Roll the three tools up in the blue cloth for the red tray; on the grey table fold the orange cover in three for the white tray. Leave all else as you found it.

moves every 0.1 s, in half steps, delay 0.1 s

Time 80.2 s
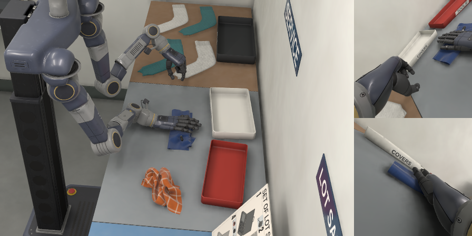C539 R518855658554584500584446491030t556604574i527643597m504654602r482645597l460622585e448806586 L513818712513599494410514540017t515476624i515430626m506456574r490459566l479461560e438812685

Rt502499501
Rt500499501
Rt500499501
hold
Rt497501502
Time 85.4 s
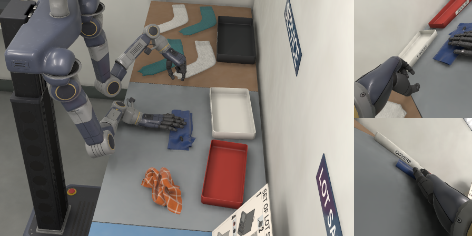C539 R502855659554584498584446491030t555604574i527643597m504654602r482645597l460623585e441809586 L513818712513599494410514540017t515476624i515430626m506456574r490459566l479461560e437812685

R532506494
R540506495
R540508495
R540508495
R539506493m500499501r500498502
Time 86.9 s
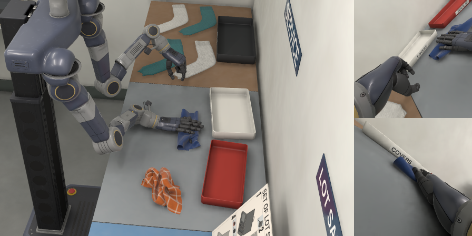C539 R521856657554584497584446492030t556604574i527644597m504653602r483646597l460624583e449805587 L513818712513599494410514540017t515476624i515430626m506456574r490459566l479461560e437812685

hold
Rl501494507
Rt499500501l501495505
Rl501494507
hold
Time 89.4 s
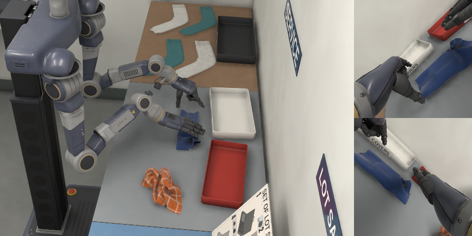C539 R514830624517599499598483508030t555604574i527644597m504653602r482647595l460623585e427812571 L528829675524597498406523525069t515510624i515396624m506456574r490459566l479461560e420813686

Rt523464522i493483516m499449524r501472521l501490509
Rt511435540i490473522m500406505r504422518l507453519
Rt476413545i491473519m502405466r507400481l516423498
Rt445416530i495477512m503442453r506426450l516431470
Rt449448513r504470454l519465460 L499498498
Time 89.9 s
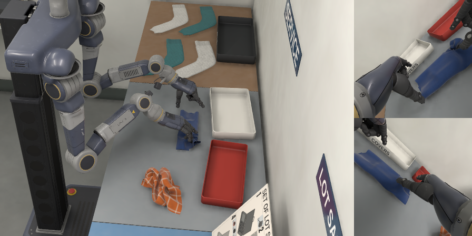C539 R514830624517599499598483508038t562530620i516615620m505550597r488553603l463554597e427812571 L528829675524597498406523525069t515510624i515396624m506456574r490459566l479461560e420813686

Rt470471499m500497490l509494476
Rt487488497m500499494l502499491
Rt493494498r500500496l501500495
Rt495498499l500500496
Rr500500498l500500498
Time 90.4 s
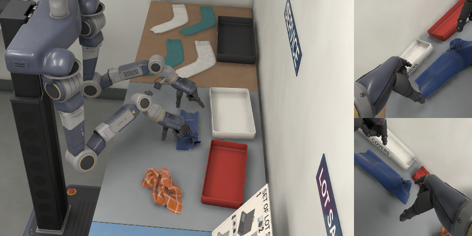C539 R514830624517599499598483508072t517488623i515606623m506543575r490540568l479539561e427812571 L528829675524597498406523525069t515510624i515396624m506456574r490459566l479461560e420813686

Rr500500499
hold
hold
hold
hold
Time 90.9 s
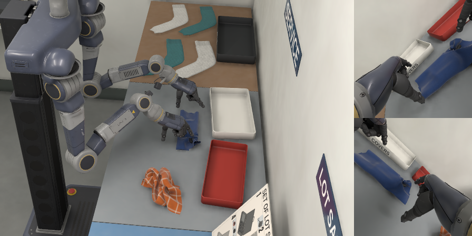C539 R514830624517599499598483508072t515488623i515606623m506543574r490540566l479539560e427812571 L528829675524597498406523525069t515510624i515396624m506456574r490459566l479461560e420813686

hold
hold
hold
hold
hold
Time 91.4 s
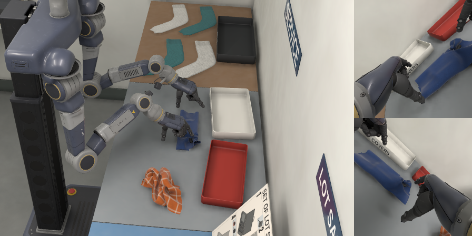C539 R514830624517599499598483508072t515488623i515606623m506543574r490540566l479539560e427812571 L528829675524597498406523525069t515510624i515396624m506456574r490459566l479461560e420813686

hold
hold
hold
hold
hold
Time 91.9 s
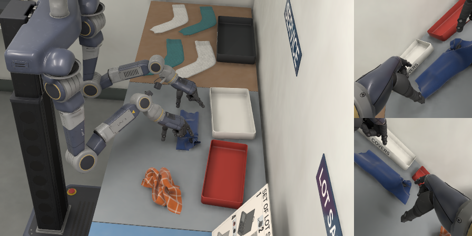C539 R514830624517599499598483508072t515488623i515606623m506543574r490540566l479539560e427812571 L528829675524597498406523525069t515510624i515396624m506456574r490459566l479461560e420813686

hold
hold
hold
hold
hold
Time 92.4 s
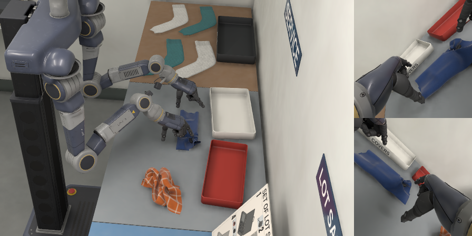C539 R514830624517599499598483508072t515488623i515606623m506543574r490540566l479539560e427812571 L528829675524597498406523525069t515510624i515396624m506456574r490459566l479461560e420813686

hold
hold
hold
hold
hold
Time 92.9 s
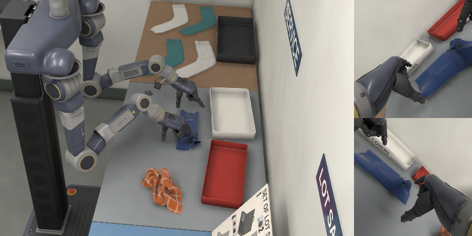C539 R514830624517599499598483508072t515488623i515606623m506543574r490540566l479539560e427812571 L528829675524597498406523525069t515510624i515396624m506456574r490459566l479461560e420813686

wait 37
R527506501500492506500 L499508498502498509500t500501500i500499500
R551512501498486510500 L499516496501496517500t500502499i500498499
R555516500498488510500e578474471 L503522495501498520500
R541520502501490510500e557478481 L502526496501498517500
R523522502502494509500 L499526498500498513500i500497499
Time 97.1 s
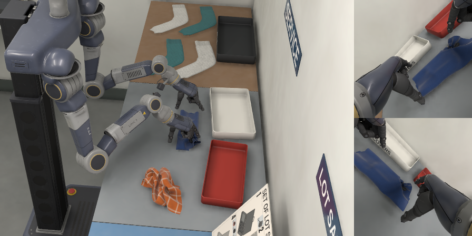C539 R524833624510599499598490516072t515488623i515606623m506543574r490540566l479539560e442807565 L528833674512599500404512524071t515513623i515398625m506456574r490459566l479461560e426813684

R508526501502498509500 L497526500501500510500
R502524499501500507500 L498524501501500507500
R499518498500500506500t500509501i500490502 L500520500501500507500t500492502i500505501
R500512500t500510502i500488502 L499512498t500491502i500505501
R500506500501500502500t500509501 Li500505501
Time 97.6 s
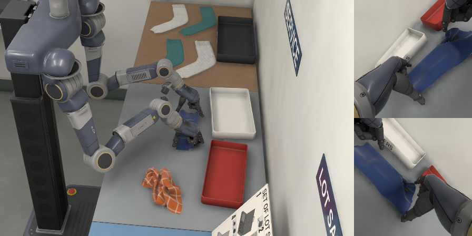C539 R526839625503600499598497518065t515492624i515601625m506543574r490540566l479539560e444806565 L528839674503600500403503523066t515509623i515400626m506456574r490459566l479461560e428813684

Rt500506500i500494500 L497500500500500500500i500500499
R497500500t500504500i500495500 L498500501
Rt500505500i500495500 L500502500
R497502500498500501500t500506500i500494500 L500502500500500503500t500506498i500496498
Ri500495500 Lt500506499i500496498
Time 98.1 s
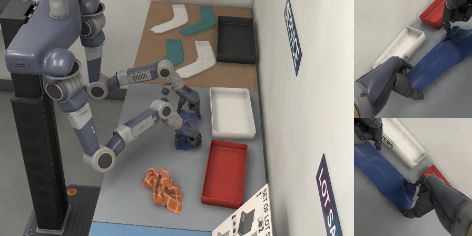C539 R526840625502600500598498518050t515502624i515590625m506543574r490540566l479539560e444806565 L528840674503600500403503523057t515503625i515407627m506456574r490459566l479461560e428813683

R500500500t500505500i500495500 Lt500499500i500493498
Rt500505500i500495500 Lt500490502i500499500m500500499r500500499l500499499
Ri500495500 Lt500482502i500507501m501500497r500500497l500500497
Rt500504500i500495500 Lt500496500i500497499m501500500r500501500l500499500
Rt500504500i500495500 Lm500500501l500500501
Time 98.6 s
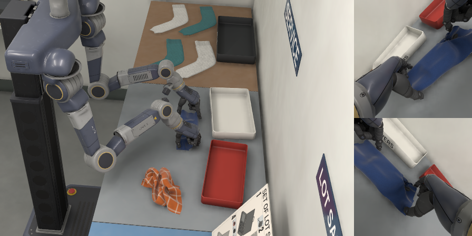C539 R526840625502600500598498518039t515509624i516582625m506543574r490540566l479539560e444806565 L528840674502600500403502523047t515495626i515410628m506456572r490459565l479461558e428813683

Rt500504500i500495500 Lt500504499i500495498r500500502
Rt500504500i500495500 Lt500500499i500500499
Rt500504500i500495500 Lt500498499i500502499
Rt500504500i500495500 Lt500497500i500503500
R497500500t500504500i500495500 Lt500495500i500504500
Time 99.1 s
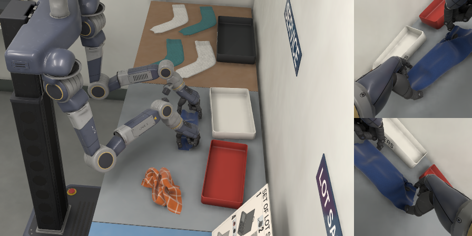C539 R526840625502600499598498518029t515515624i516574625m506543574r490540566l479539560e444806565 L528840674502600500403502523051t515497624i515406625m506456574r490460566l479461560e428813683

Rt500504500i500495500 Lt500495500i500505500
Rt500504500i500495500
Rt500505500i500495500 Lt500496500i500504500
Rt499505500i499495500 Lt500496500i500505500
Rt500505500i500495500 Lt500496500
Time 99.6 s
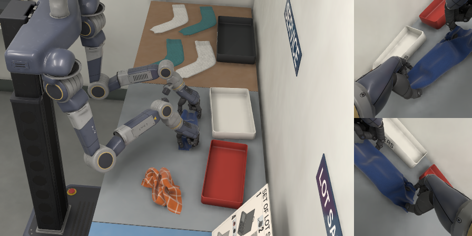C539 R526840625502600499598498518020t515520624i516567625m506543574r490540566l479539560e444806565 L528840674502600500403502523042t515491624i515412626m506456574r490460566l479461560e428813683

Rt500505500i500495500 Lt500496500i500504500
Rt500505500i500494500 Lt500497500i500505500
Rt500505500i500495500 Lt500497500
Rt500505500i501494500 Lt500497500i500505500
Rt500505500i501494500 Lt500497500i500505500
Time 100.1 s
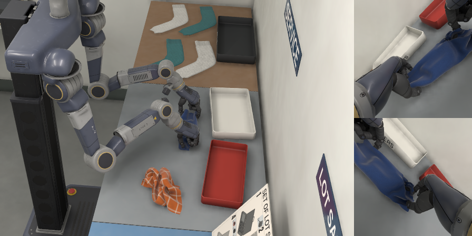C539 R526840625502600499598498518010t515527625i516559626m506543574r490540566l479539560e444806565 L528840674502600500403502523033t515486624i515419626m506456574r490460566l479461560e428813683

Rt500505500i501494500 Lt500497500i500505500
Rt500506500i501494500 Lt500496500i500505500
Rt500506500i501494499 Lt500496500i499505500
Rt500506500i501494499 Lt500496500i499505500
Rt500506500i501495499 Lt500496500i500505500
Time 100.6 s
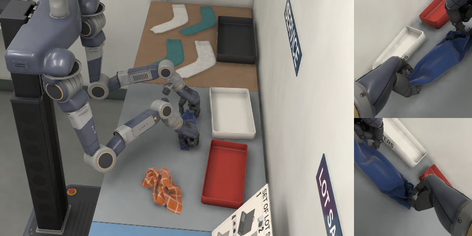C539 R526840625502600499598498518000t515534625i517551625m506543574r490540566l479539560e444806565 L528840674502600500403502523025t515481624i515426626m506456574r490460566l479461560e428813683

Rt500507500i500497499 Lt500496500i500506500
Rt500508499 Lt500496500i500506500
Rt500508498i500495499 Lt500496500i500506500
Rt501514495i502489496m500500498r500501498l500500498 Lt500496500i500506500
Rt502520492i503482492m500500497r500500497 Lt500495500i501507500
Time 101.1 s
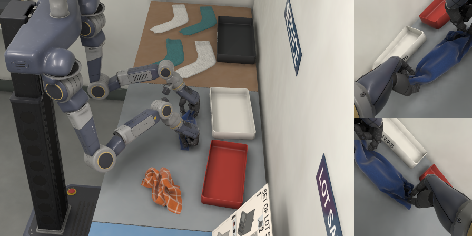C539 R526840625502600500598498518000t515537626i517551626m506543574r490540566l479539560e444806565 L528840674502600500403502523016t515476624i515434626m506456574r490460566l479461560e428813683

Rt502521492i503480491m500500497l501500497 Lt500495500i501507500
Ri503480491m500500497r500500497 Lt500495500i501507500
Rm500500497r500500497l501501497 Lt500495500i501507500
Rm500500497r500500497 L497500500t499495500i500507500
Rm500500497r500500497l500500498 Lt499494500i500508499
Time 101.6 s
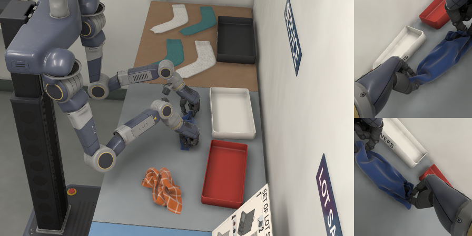C539 R526840625502600499598498518000t513537625i517551625m506543569r490540562l479540556e444806565 L528840674502600500403502523005t516470625i516443626m506456574r490460566l479461560e428813683

Rm500500497r500500497l500500498 Lt500494499i501508498
Rm500500497l500500498 Lt500493500i501508498
Rm500500497r499501497l500501498 Lt500493499
Rl500501498 Lt500495500
Rm500501498 Lt500490497i501508497m500500499r500500499l500500499
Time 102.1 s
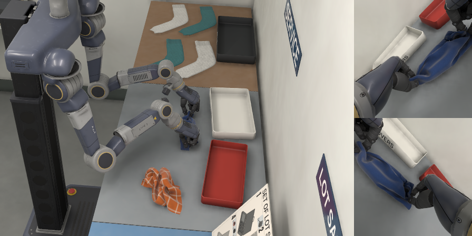C539 R526840625502600500598498518000t513537625i517551625m506543565r490540558l479540552e444806565 L527840674502600500403502523000t515466626i517448626m506456574r490460566l479461560e428813683

Rr500501499l500501499 Lt501484494i503515494m500500497r500500497l500500497
Rm500501499r500502499 Lt502478492i504520492l501500497
Rm500501499 Lm500500497r500500497
Lm500500497r500500497l501499498
Lt503478492i504519491m500500497r500500497l500500498
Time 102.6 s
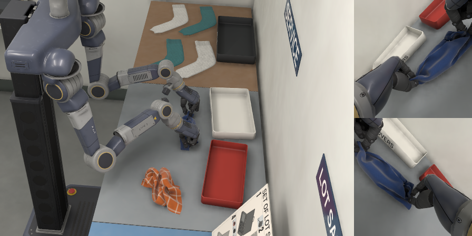C539 R526840625502600500598498518000t513537625i517551625m506545563r490542556l478542551e444806565 L527840674502600500403502523000t515465625i517450625m506456570r490460563l479460556e428813683

Lm500500497r500500497l500500498
Lm500500497r500500497l500500498
Li504520491m500500497l500499498
Lm500500497r500499497l500499498
Lm501500497l500499498
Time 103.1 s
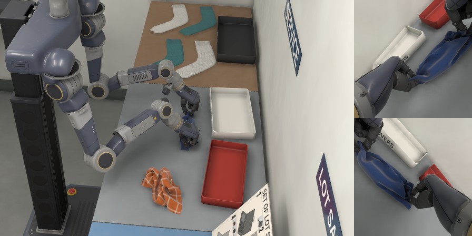C539 R526840625502600500598498518000t513537625i517551625m506545562r490543556l478542551e444806565 L527840674502600500403502523000t515464625i517449625m506456565r490460559l479460553e428813683

Lm500499498
Lm500499498r499499499l500499499
Rt503519493i503482492 Ll500499499
R500498500t503518494i503483493 Lr499499499
R499496498t503517494i503484493 Lr500499499
R499492498 Lr500498499
R499490496i502485494
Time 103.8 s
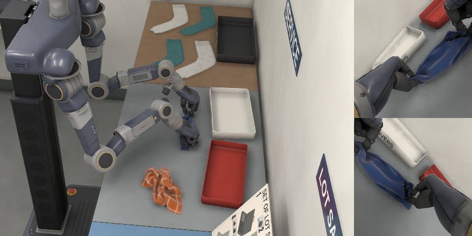C539 R526840624502600499598498518000t513537625i517551625m506545562r490543556l478542551e444806565 L527840674502600500403502523000t515465625i517449625m506455563r490458556l478458551e428813683

R499488493t503516495
R498486491i503485494
R499484493
R499482493
R499484493
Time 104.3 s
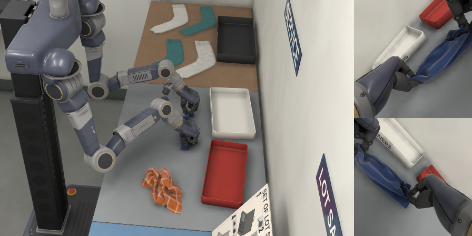C539 R526836623502600500598498518000t514539625i523549625m506545562r490543556l478542551e444805564 L527840674502600500403502523000t515464625i517449625m506455563r490457556l478458551e428813683

R500486494501500502500i496489495
R499490496
R499494498
Ri498487495
R499498498
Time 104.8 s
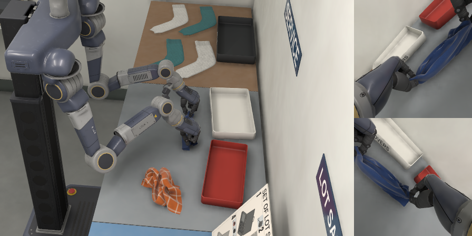C539 R526834622501600500598499518000t510541624i521549625m506545562r490543556l478542551e445805564 L527840674502600500403502523000t515464625i517449625m506455563r490457556l478458551e428813683

Rt506512496
Rt507514496i500487494
Rt507514496
hold
hold
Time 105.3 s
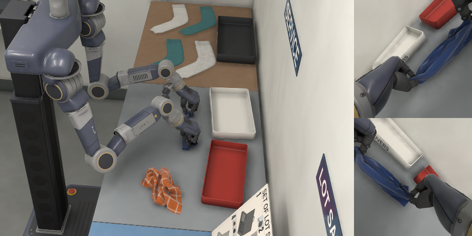C539 R526834622501600500598499518000t509539625i519547624m506545562r490543556l478542551e445805564 L527840674502600500403502523000t515464625i517449625m506455563r490457556l478458551e428813683

hold
hold
R498514501
R498528501
R498526501t507508497i499496498m500499503r500500502l500499501
R497516500t506495500i497512502m500498507r500499503l500499503
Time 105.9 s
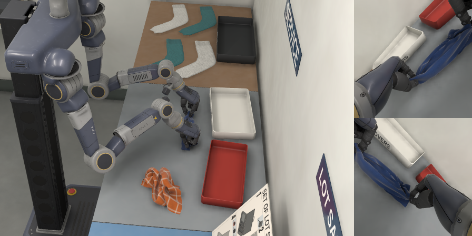C539 R526838622501600500598499518000t509539624i519547624m506545563r490542556l478541551e444806564 L527840674502600500403502523000t515464625i517449625m506455563r490457556l478458551e428813683

R497508500t506487500i496521502m500500508r500498508l501498507
Rt506485500i497521500m500500509r500499505
hold
Rt501495500i500505499r500500502l500500502
Rt500499500i500501500r500500502l500500502
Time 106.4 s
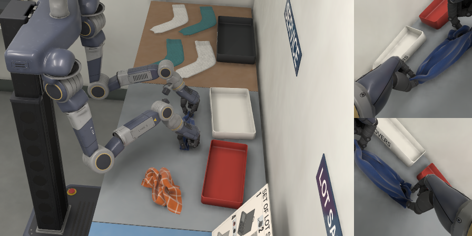C539 R526839622501600500598499518018t515524624i515570625m506544574r490541563l479539558e443806565 L527840674502600500403502523000t515464625i517449625m506455563r490457556l478458551e428813683

R498498501r500500502
R497492500r500500502
R497484500t500496500i500504500
R496474498t500487500i500513500r500499501e509492492
R493468498t500496500i500504500e511492491
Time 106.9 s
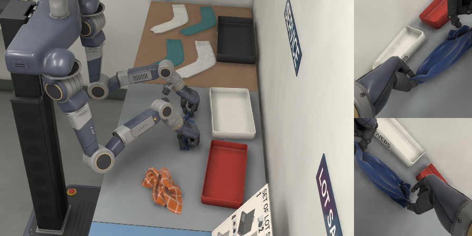C539 R526836622501600500598499518024t515520624i515574625m506544574r490541566l479539560e444806564 L527840674502600500403502523000t515464625i517449625m506455563r490457556l478458551e428813683

R490470498499502498500t500491500i500509500
R490478501t500487500i500513500
R488486502500502497500t500483500i500517500
R487492503500504497500
R485496504
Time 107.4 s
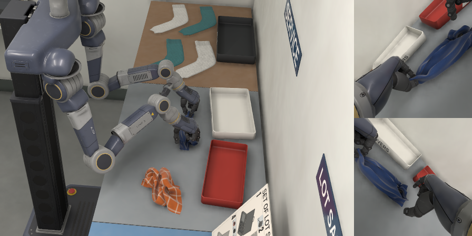C539 R523831622503600500599497516052t515501624i515593626m506544574r490540566l479539560e443806564 L527840674502600500403502523000t515464625i517449625m506455563r490457556l478458551e428813683

R487496506499504498500
R485498504500504497500
R485498504500504497500
R487496503
R487496503499502498500
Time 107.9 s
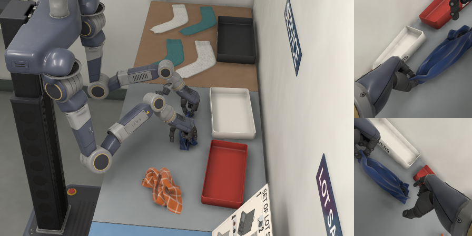C539 R520830623505600500599495513055t515499624i515594625m506544574r490540566l479539560e440807565 L527840674502600500403502523000t515464625i517449625m506455563r490457556l478458551e428813683

R490498503
R493498504500502500500
hold
hold
hold
R500500500503488497500t500505500i500495500
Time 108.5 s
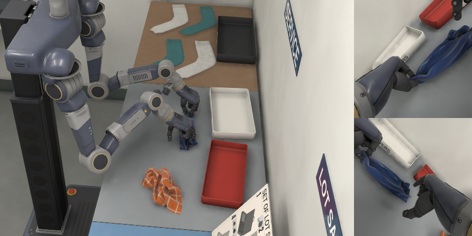C539 R518830624505600499599495511055t515499624i515594625m506544574r490540566l479539560e440808566 L527840674502600500403502523000t515464625i517449625m506455563r490457556l478458551e428813683

R502500499506476492500
R503500497508472491500t500505500i500495500
R503500497508472494500t500505500i500495500
R503502500508472494500t500505500i500495500e484500484
R504502499508472494500t500505500i500495500
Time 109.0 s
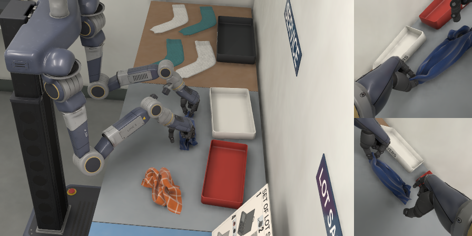C539 R519830624510599507594488533045t515506624i515587625m506544574r490540566l479539560e433809563 L527840674502600500403502523000t515464625i517449625m506455563r490457556l478458551e428813683

R503500497506472492500t500504500i500495500
R503498497508472491500t500504500i500495500
R503500500509472492500t500504500i500495500
R504500499508472494500t500504500i500495500
R503502497508472494500t500504500i500495500
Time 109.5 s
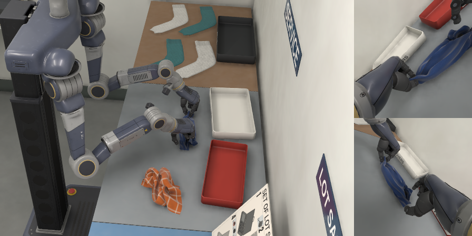C539 R521831624514598517581479555035t515512624i515579625m506544574r490540566l479539560e431808558 L527840674502600500403502523000t515464625i517449625m506455563r490457556l478458551e428813683

R503502497508472494500t500504500i500495500
R503500500508472494500t500504500i500495500
R503500500508472494500t500504500i500495500
R504502499508472494500t500504500i500495500
R503502497506472492500t500504500i500495500e523482475
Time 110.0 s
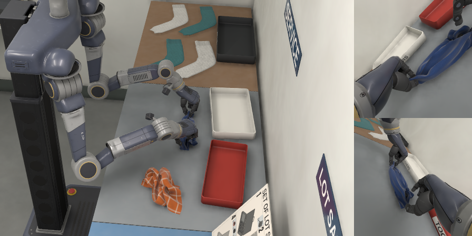C539 R522831624514595528562470572025t515518624i515572625m506544574r490540566l479539560e435804552 L527840674502600500403502523000t515464625i517449625m506455563r490457556l478458551e428813683

R504500499508472491500t500504500i500495500
R504502499509472492500t500504500i500495500
R503502500508472494500t500504500i500495500
R503500500508472494500t500504500i500495500
R504500499508472494500t500505500i500495500
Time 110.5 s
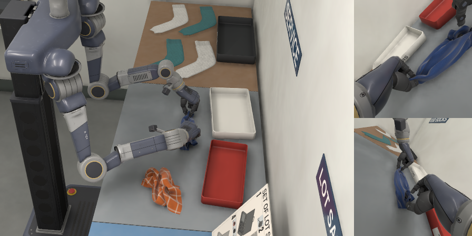C539 R524832624512592538539461584016t515523624i516565626m506544574r490540566l479539560e442800549 L527840674502600500403502523000t515464625i517449625m506455563r490457556l478458551e428813683

R504500499508472494500t500505500i500494500
R504502499508472494500t500505500i500494500
R504502499506474492500t500505500i501494500
R503500500503482495500t500505500i501494500
R501500502503488497500t500505500i501494500
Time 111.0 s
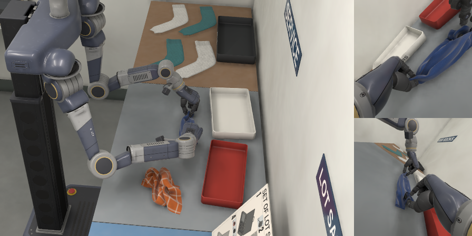C539 R525832624507588546514453587005t515531624i516556626m506544574r490540566l479539560e450797550 L527840674502600500403502523000t515464625i517449625m506455563r490457556l478458551e428813683

Rt500505500i501495499
Rt499505500i500497499
Rt500505500
Rt500505500
Rt500505500
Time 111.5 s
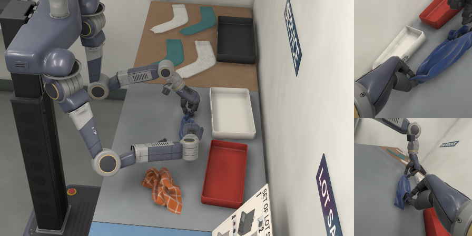C539 R525832624506588547511452587000t515538625i517551625m506544574r490540566l479539560e451797551 L527840674502600500403502523000t515464625i517449625m506455563r490457556l478458551e428813683

Rt500502499i500499500
R496498501t501506498i501494498m500500498r500500498l500500498
Rt501506498i501493498m500500497r500500497
R498498501t501505499i501495499m500500497r500500497l501500497
Rm500500497r500500497
